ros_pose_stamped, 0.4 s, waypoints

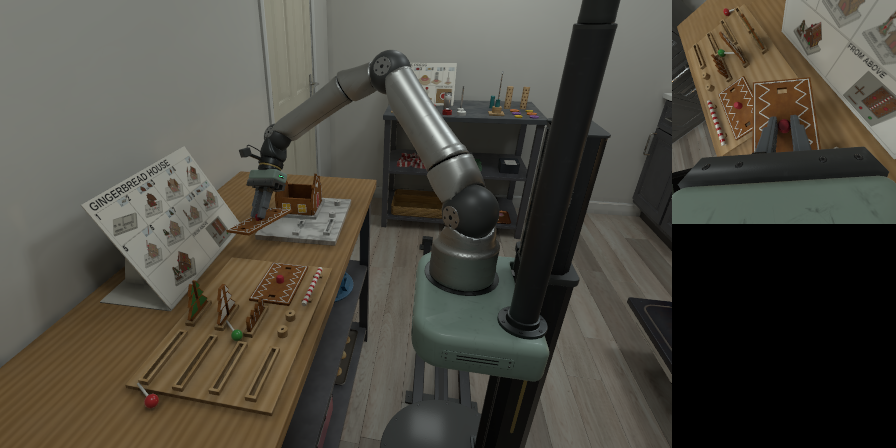R 576 -103 128, 10 61 -78, 87 -43 -22, 19. Base. Camera 141 827 620, 20 -86 -47, -98 -22 -2
pose: {position: {x: 0.5762, y: -0.1035, z: 0.1285}, orientation: {x: -0.819, y: -0.468, z: -0.209, w: 0.256}}
gripper: {position: 0.0185}
base: {forward: 0.0000, left: 0.0000, turn_left: 0.000}

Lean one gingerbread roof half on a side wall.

pose: {position: {x: 0.5638, y: -0.2305, z: 0.1949}, orientation: {x: -0.894, y: -0.255, z: -0.214, w: 0.300}}
gripper: {position: 0.0167}
base: {forward: 0.0000, left: -0.0001, turn_left: 0.000}
